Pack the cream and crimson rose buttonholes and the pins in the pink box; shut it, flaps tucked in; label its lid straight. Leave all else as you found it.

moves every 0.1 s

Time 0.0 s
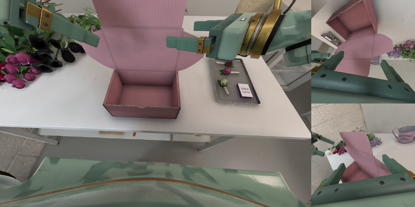C560 R515541321426529561566510575110e622549272 L458536313545573551423502564110e377541283 E503560

hold
hold
L502500499500501499500
L505500499499503498500
R500499499 L507500498498505498500e500500500
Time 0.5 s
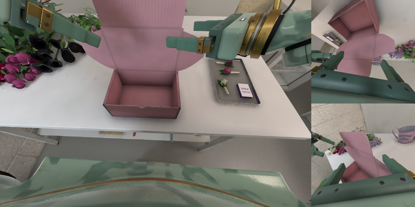C560 R515541321426529561566510575110e622549272 L460536313548573549425504566110e377542284 E503560

R500499499 L510500497497506497500e499499499
L513499496496507494500e500501499
L516498496494509492500e500502499
L519496495493510490500e500503500
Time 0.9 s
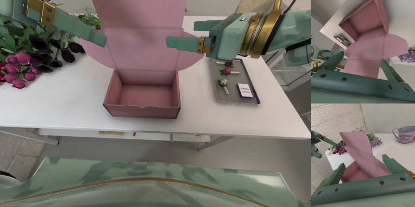C560 R515541321426529561566510575110e622549272 L465536311557572540433514573110e377542284 E503560

L521493494493511488500e500504500
L523491493492511485500e499505499
L524486493490511482500e498505498
L524481494488510479500e498506498
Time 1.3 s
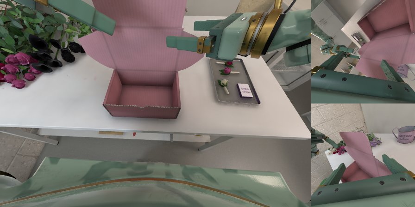C560 R515541321426529561566510575110e622549272 L474532309577561520451536579110e377543284 E503560

L522475498487508476500e500507499
L520469503485505472500e499508498
L515463510484502470500e499507498
L510459520482499468500e499507498
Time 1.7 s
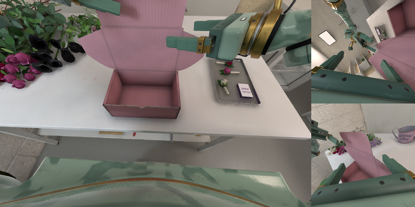C560 R515541321426529561566510575110e622549272 L484517311597524502481570569110e377545283 E503560

L503457532480495466500e501508499
L494458545477490465500e500508498
L483465559475486466500e499508497
L473475571473481467500e499508497
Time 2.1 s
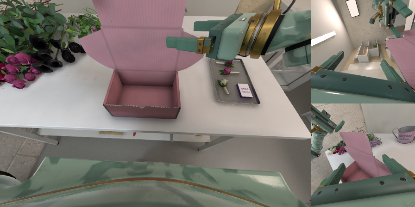C560 R515541321426529561566510575110e622549272 L479501333596478518513590540110e378548283 E503560

L463488581471477469500e500509498
L452504587469473471500e500509498
L442520588467470473500e500507498
L434530582466469475500
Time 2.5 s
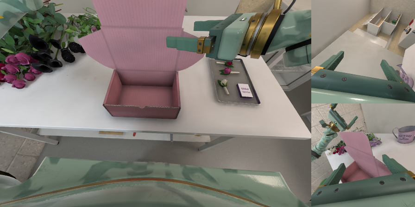C560 R515541321426529561566510575110e622549272 L461502364570461560540591512110e378551282 E503560

L428535572466470476500
L426533558467472475500e500500500
L428533544467473475500e501498502
L433536530468475476500e500497501
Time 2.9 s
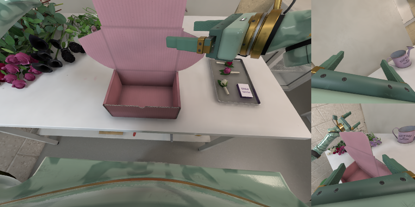C560 R515541321426529561566510575110e622549272 L430517391527483595570571493110e378551282 E503560

L441538518469478477500e500496501
L449542508469480479500e501495502
L457544500469483481500e500495501
L466542492471485483500e500495502
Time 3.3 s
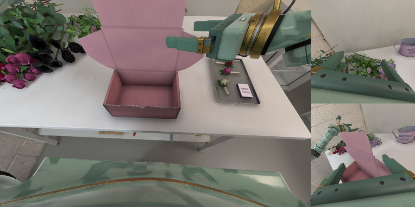C560 R515541321426529561566510575110e622549272 L406537395497528596592538492110e377549283 E503560

L474539486472487485500e501496502
L481535482474490487500e501496502
L486530479475493489500e501496502
L490526478477495490500e501496502
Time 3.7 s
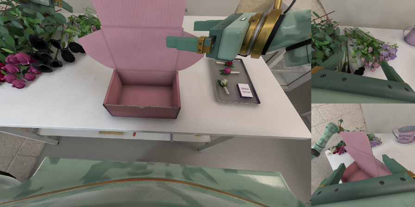C560 R515541321426529561566510575110e622549272 L398551388493559580598519494110e377548283 E503560

L494521478480496492500e501496502
L496516479482497493500e501496502
L498512481485499494500e501497502
L499509483487500495500e501498501
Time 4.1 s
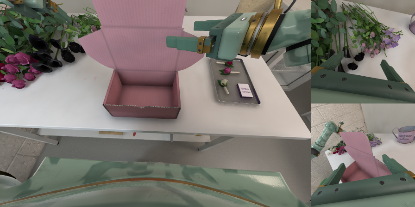C560 R515541321426529561566510575110e622549272 L396559378499580560600505495110e377547283 E503560

L499507485489500496500e501498501
L500505488492500497500e501498502
L501503491494500498500
L500501494496500499500
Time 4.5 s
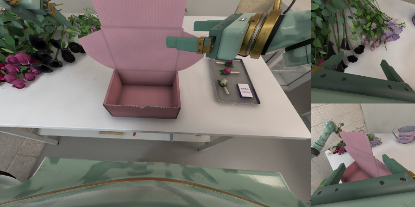C560 R515541321426529561566510575110e622549272 L396561374503586551600500494110e377546283 E503560

L500500497
hold
hold
R508507506497503496500
R517516512493506491493
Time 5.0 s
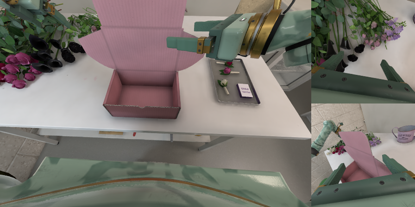C560 R516543322428532562567510573110e622549272 L396562374503587550600500494110e378546283 E503560

R528524517488509486500
R538529518484512482495
R544528514482512481500
R547524509482512481496
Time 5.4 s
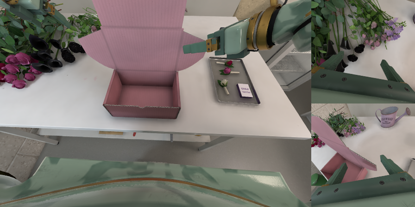C560 R529553329445556562578508562099e624542270 L396562374503586550600500494110e377546283 E503560

R548519504482510482500
R547515499482509484497
R539509496485507487500
R527504495490504491500
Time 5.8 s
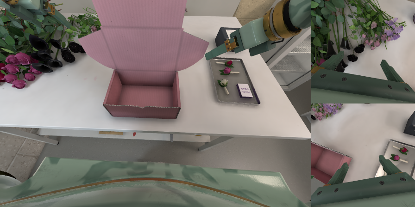C560 R550561330472583548588502548092e626535268 L396562374503586550600500494110e377546283 E503560

R514502497494502495500
hold
hold
R500499499
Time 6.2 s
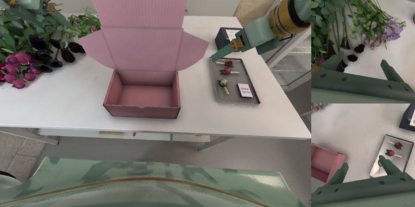C560 R554562329476587544588500547092e626534267 L396562374503587550600500494110e377546283 E503560

E498498
E484481
E460452
E433420
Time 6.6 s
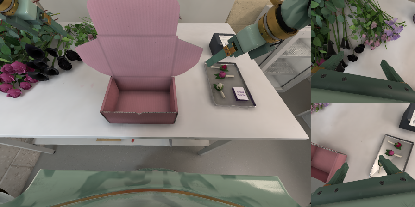C556 R548563331474587543586500552092e623535274 L388563366500587550600500500110e375547275 E500556

E415399
E413396
E429414
E456447
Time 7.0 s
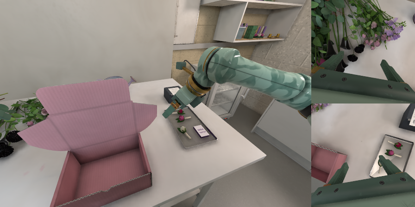C532 R511571339461587531563500578092e601544311 L349571317482586547594500535110e367556227 E480532

hold
hold
hold
hold
hold
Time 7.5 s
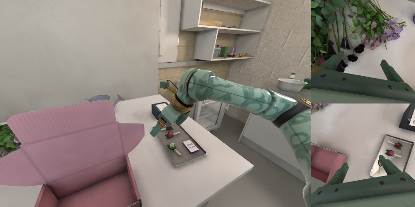C527 R503573339459587528557500582092e595546318 L342573305479587546591500541110e368558217 E476527

hold
hold
B498496505
B495490512
B492483519
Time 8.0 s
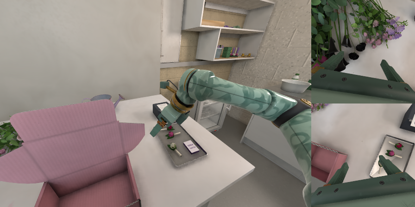C527 R503573339459587528557500582092e595546318 L343574305479587545591500541110e368558217 E476527

B490477526
B488471534
B485465541
B483460546
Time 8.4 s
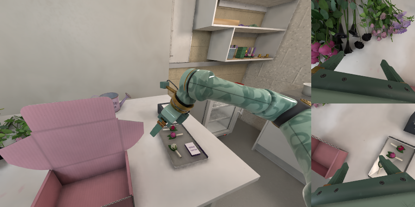C527 R503573339459587528557500582092e595546317 L342574305479587546591500541110e366558219 E476527

B482457549
B481453553
B480451556
B480451556
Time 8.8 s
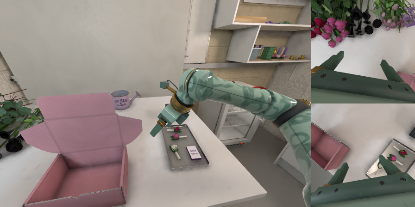C527 R503573339459587528557500582092e594546316 L342573305479586546591500541110e365558220 E476527

B479450557
B479451556
B481453553
B482455551
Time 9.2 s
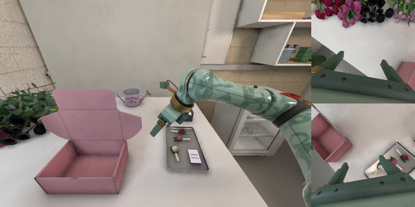C527 R503573339459587528557500582092e594546317 L342573305479586546591500541110e365558220 E476527

B483460546
B485465540
B487470535
B489476527
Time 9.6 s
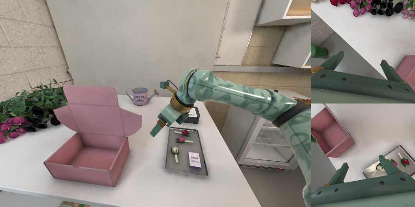C527 R503573339458587528557500582092e594546317 L342573305479586546591500541110e366558218 E476527

B492482520
B495490512
hold
hold
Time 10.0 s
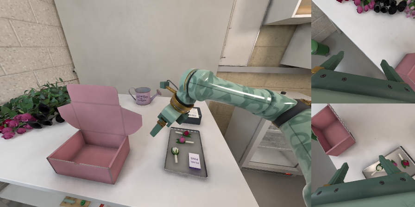C527 R503573339458587528557500582092e595546318 L342573305479586546591500541110e367558217 E476527

hold
hold
hold
hold
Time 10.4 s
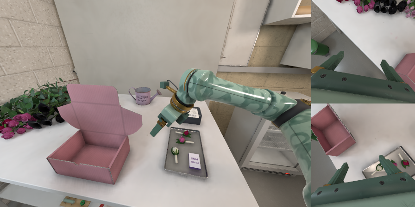C527 R503573339458587528557500582092e595546318 L342573305479586546591500541110e368558217 E476527

hold
Re499505501
Re496516503
Re491524505
